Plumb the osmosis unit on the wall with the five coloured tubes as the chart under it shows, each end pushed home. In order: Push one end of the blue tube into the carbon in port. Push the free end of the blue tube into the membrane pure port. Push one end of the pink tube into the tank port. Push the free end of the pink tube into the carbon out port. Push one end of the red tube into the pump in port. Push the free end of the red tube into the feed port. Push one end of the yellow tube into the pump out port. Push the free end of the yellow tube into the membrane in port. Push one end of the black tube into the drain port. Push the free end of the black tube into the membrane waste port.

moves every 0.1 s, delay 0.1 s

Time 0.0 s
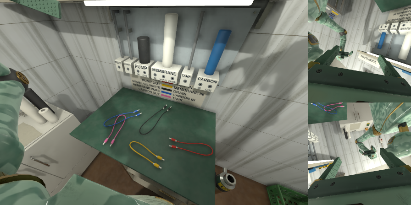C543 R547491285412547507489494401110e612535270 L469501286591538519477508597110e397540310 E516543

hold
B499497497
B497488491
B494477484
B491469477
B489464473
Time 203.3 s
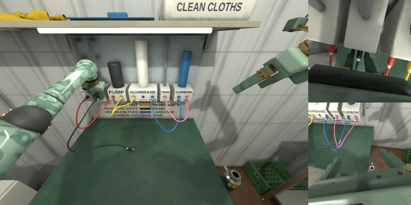C533 R578538326482584551594500534110e632535259 L414585389485593533599516498026e413552302 E500533

L502478486
L503473475500501500500
L503478461500502500500
L503487450499504500500e458507476
L505497446498508500500e458506472
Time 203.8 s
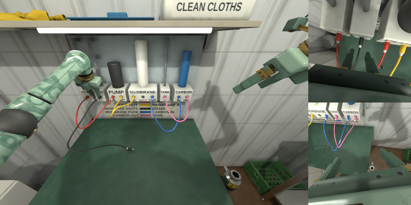C533 R578539326482584551594500534110e632535259 L415574378486593533599516497031e404554297 E500533

L508506444496512500503
L510510445496515501500
L511511444496516501500
L511511444495516500500
L511512445495516500500
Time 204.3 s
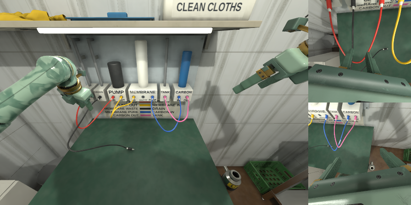C533 R578539326482584551594500534110e632535259 L420576349491594533595518474034e383556280 E500533

L514515447495516500500e482505474
L517520450495517501500
L522527457496519501500
L526533465496519501500
L529539476496519502500
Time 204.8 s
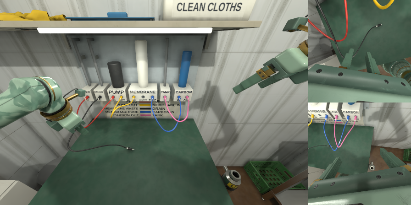C533 R578538326482584551594500534110e632535259 L428586322499596529581517444034e374560267 E500533

L532542486497518502500
L532543493497516501500e519537509
L532544497498516501500
L532544501498516502500
L532542506498516502500
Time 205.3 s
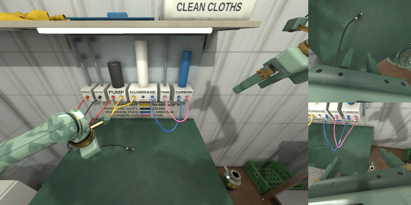C533 R578539326482584551594500534110e632535259 L445610315504597522557516420034e382577270 E500533

L532541514499517502500
L530537522499517502500
L527532531499517502500
L524527538500517503500e538518514
L521521543500516503500e539512517
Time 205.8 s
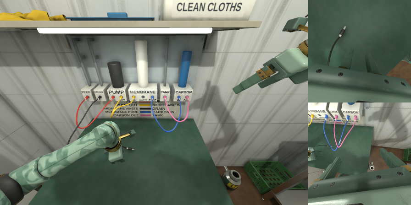C533 R578539326482584551594500534110e632535259 L462632324506598517528514405034e400593276 E500533

L517515543500514502500
L513510535501511501500
L508506525501508501500
L503502513
hold
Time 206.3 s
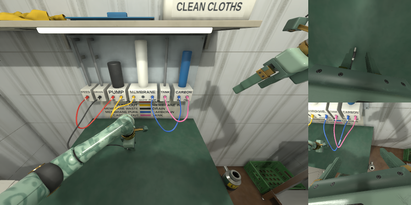C533 R578538325482584551594500534110e632535259 L471640343506599514503513401034e417595285 E500533

L499499501
L499499501501500500500
hold
L499501500
L492509502501498498500
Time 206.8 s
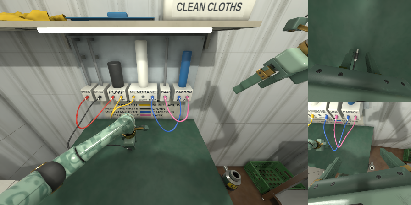C533 R578538326482584551594500534110e632535259 L471640345506599515502515401034e418595285 E500533

L484518505503497495500
L480523506503497495500
L480524506502498497500
L485521504501499498500
L489515502
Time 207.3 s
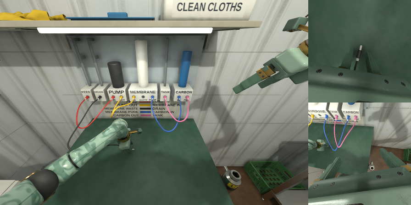C533 R578538326482584551594500534110e632535259 L463650347511598518507517402034e413599280 E500533

L494508501
hold
hold
L500499499501500500466
hold
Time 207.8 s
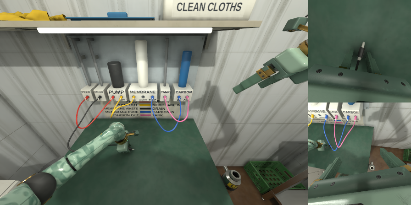C533 R578538326482584551594500534110e632535259 L460655348512598519508518402034e412600278 E500533

hold
hold
hold
hold
L500487498
L499474495499499500500
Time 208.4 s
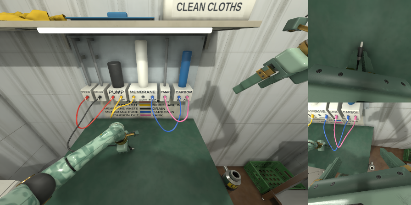C533 R578539326482584551594500534110e632535259 L460654348512597519508518402013e412600278 E500533

L499469483498494499500
L500468469498490497500
L501470460497486495500
L503472458496482494500
L509466467496481493500
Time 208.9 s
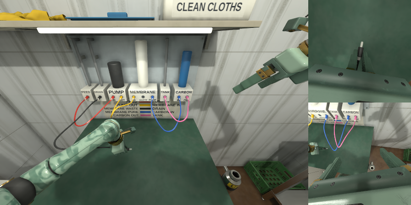C533 R578538326482584551594500534110e632535259 L461637334513597519526515405013e403597275 E500533

L515458479497481493500
L519453491498481493500e502483518
L520451497499482493500
L521452500499483493500
L520452501499483494500
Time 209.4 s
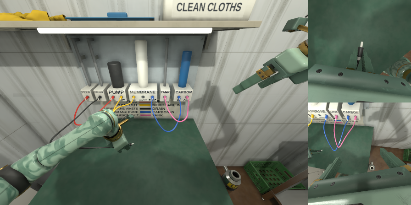C533 R578539326482584551594500534110e632535259 L470613326519596523559507420013e399588280 E500533

L520451501500483494500
L520451501500483493500e511466524
L520452506500482493500e514466523
L518454513501481493500e515464521
L516458524502479492500e516468517
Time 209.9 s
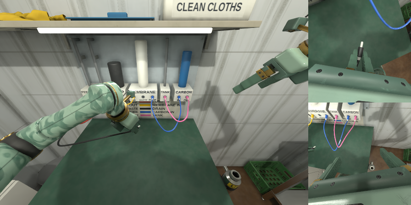C533 R578538325482584551594500534110e632535259 L481586329522593530583499444013e405569295 E500533

L513465535502478492500e518477513
L508474545503479493500e519488510
L504483551504480493500e520496508
L501491553505482494500e521502507
L499498553505484495500
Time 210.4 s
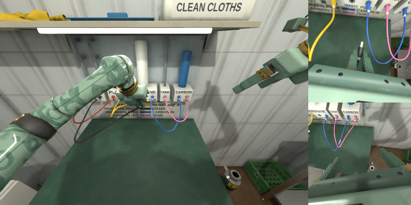C533 R578539326482584551594500534110e632535259 L486571351520588542597488480013e416558302 E500533

L499508547504487496500
L499517542504489497500
L499524534503493498500
L499528526502497499500
L498527518
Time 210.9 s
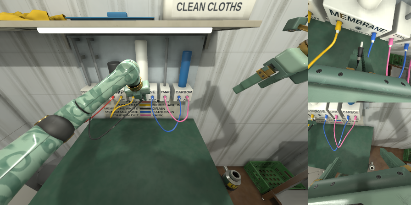C533 R578538325482584551594500534110e632535259 L486578374516585550598483499013e427562304 E500533

L498523511
L499513505
hold
hold
L500501499500499500500
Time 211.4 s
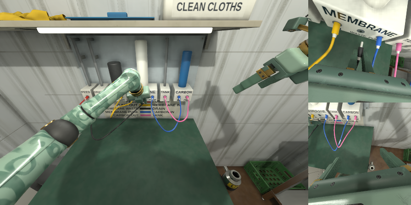C533 R578538326482584551594500534110e632535259 L486586378516585551598483499013e429566303 E500533

hold
hold
L499499500
hold
L498498501
L497497503501500500500
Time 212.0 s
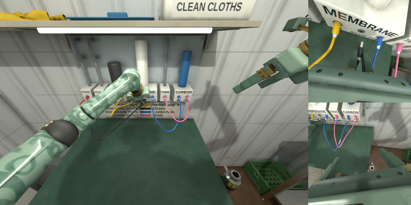C533 R578538326482584551594500534110e632535259 L485586379515585551598483500013e429566303 E500533

L497497504
L497497504501500500500
L497497504
L497497504501500500500
L498498504
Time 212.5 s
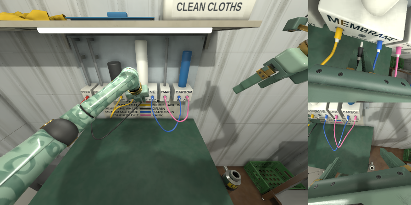C533 R578538326482584551594500534110e632535259 L484584381515584552598483499013e429565303 E500533

L499500504
L500501504
L500501504
L500501505
L499501505
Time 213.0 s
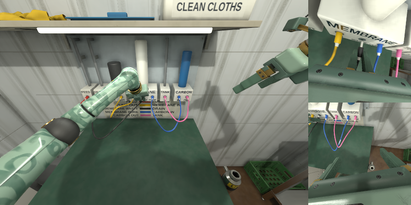C533 R578538325482584551594500534110e632535259 L483585384515584552598483499013e430565304 E500533

L499501504
L500502504
L500502505
L500501505
L500499498
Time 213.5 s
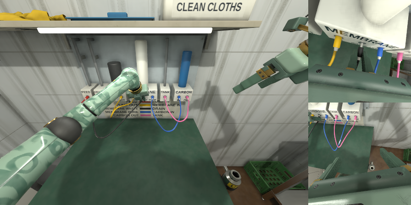C533 R578538326482584551594500534110e632535259 L483586387515584553598483499013e431564304 E500533

hold
hold
hold
hold
hold
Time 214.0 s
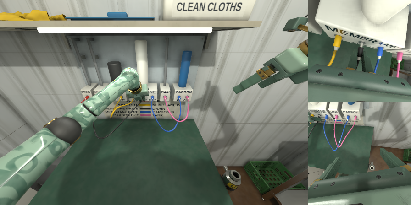C533 R578538326482584551594500534110e632535259 L483586386515584553598483499013e431564304 E500533

L499500501
L499500503
L499500505
L499500506501499500500
L499500508
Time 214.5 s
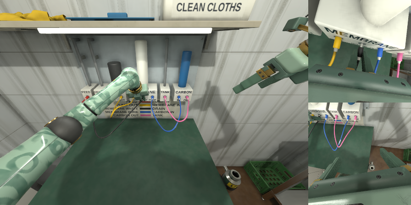C533 R578538326482584551594500534110e632535260 L483586387516584552598483499013e432564305 E500533

L499500509
L499501508
L499501510502499500500
L499501512
L499501514
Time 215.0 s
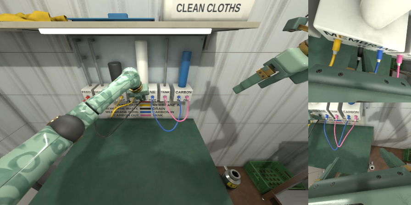C533 R578538326482584551594500534110e632535260 L483586389515584553598483499013e434563306 E500533

L499502515503499500500
L499502514
L499502517
L499502519
L500504505500500500500
